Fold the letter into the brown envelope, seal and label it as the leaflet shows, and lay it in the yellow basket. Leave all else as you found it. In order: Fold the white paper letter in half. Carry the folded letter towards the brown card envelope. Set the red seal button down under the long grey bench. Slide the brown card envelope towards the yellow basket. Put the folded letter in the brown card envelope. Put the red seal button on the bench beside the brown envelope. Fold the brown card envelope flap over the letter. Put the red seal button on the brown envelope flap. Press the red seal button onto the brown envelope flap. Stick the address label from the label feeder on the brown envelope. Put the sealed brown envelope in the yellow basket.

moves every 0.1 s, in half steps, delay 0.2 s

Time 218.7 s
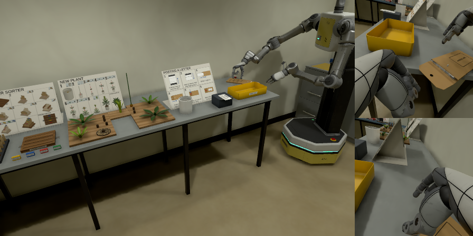C527 R628671764492591460401489494038t512513634i516589635m507547580r489543571e730616837 L696683758454571554576500564000t523452587i519448635m507453580r489457571e790659677

R519508564502500490500e532538499
R521508558502500492500e528534499
R519506550502498494500e522526500
R515504538502498494500e514516500
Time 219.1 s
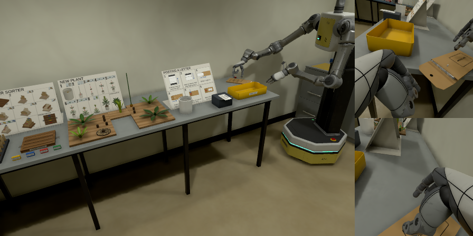C527 R632672777499592462400497495038t512513634i516589635m507547580r489543571e738626838 L696683758454571554576500564000t523452587i519448635m507453580r489457571e790659677

R511504524e506508498
R506500510e502502496
hold
hold
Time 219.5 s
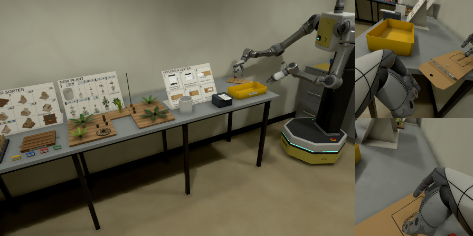C527 R635674786503593462400501494038t512513634i516589635m507547580r489543571e742631839 L696683758454571554576500564000t523452587i519448635m507453580r489457571e790659677

R502498500
hold
R502500500 L498500502
R502510500 L490504506
R502520500 L482510512
